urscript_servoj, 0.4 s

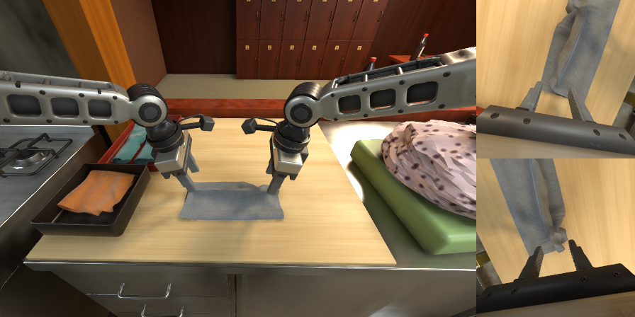R joints 110 28 -120 99 103 -57 -22, 468 -82 62, 11 15 -98, 99 -6 10, 50. L joints 106 37 -115 101 101 -58 -28, 474 111 62, 12 -22 -97, -99 -6 -11, 51. Torso joints 475. Base. Head 0 40. Camera 125 0 416, 77 0 -64, 0 -100 0
servoj([1.9239, 0.4875, -2.0961, 1.7349, 1.8014, -0.9972, -0.3899]) # right
rq_move(139) # right
servoj([1.8455, 0.6421, -2.0066, 1.7549, 1.7575, -1.0157, -0.4935]) # left
rq_move(138) # left
set_torso([0.475])
set_base([0.000, 0.000, 0.0000])
set_head([-0.0006, 0.6965])

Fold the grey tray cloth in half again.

servoj([1.9188, 0.4853, -2.0894, 1.7255, 1.8168, -1.0080, -0.3966]) # right
servoj([1.8408, 0.6294, -1.9986, 1.7394, 1.7773, -1.0304, -0.5014]) # left
set_base([0.000, 0.000, 0.0001])
